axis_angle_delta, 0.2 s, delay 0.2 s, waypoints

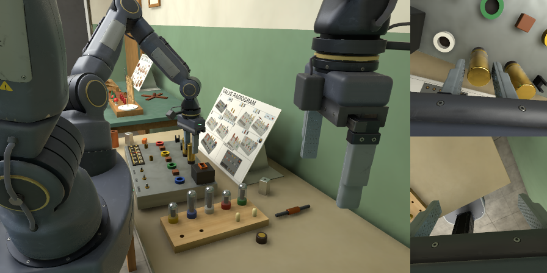R 421 -337 374, 0 0 -100, -21 -98 0, 110. L 385 375 110, 0 0 -100, -41 91 0, 38. Base. Camera 205 -620 538, 21 91 -35, 97 -22 1

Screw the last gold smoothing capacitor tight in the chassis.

right position: -0.1 -0.1 0.0
left position: -0.1 0.0 0.1; rotation: 0.00 0.01 1.00 20.7
base: 0.0 0.0 0.0
